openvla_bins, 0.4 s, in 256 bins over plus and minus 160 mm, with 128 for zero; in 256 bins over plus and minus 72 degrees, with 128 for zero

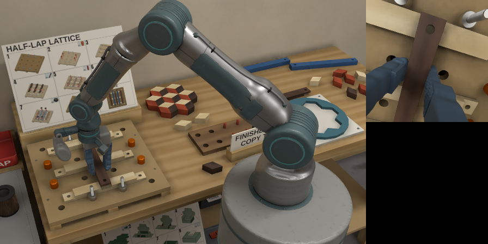R -283 151 1466, -2 80 60, -91 24 -35, 31. Base. Camera 1077, 2 -80 -60

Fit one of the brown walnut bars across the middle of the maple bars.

128 133 132 128 128 128 0 128 128 128
